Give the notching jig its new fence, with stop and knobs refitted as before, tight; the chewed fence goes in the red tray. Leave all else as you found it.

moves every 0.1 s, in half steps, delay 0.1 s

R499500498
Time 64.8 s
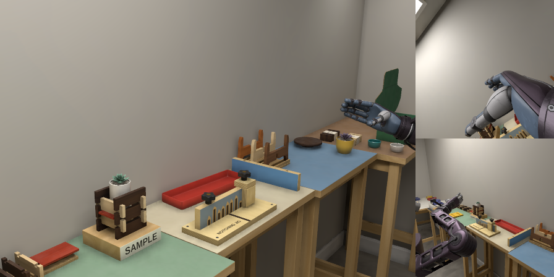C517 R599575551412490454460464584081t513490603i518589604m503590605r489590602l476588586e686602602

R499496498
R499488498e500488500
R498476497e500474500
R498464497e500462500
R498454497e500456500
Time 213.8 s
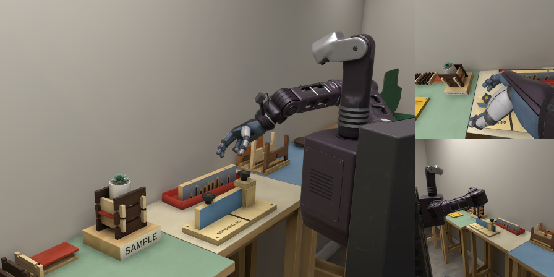C517 R518607563456567440437524574065t513500604i520578605m505578605r492534555l481534549e614572600

hold
hold
hold
hold
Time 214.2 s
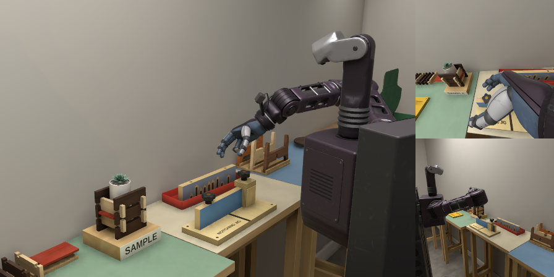C517 R518607563456567440437524574065t513500604i520578605m505578605r492534555l481534549e614572600

done
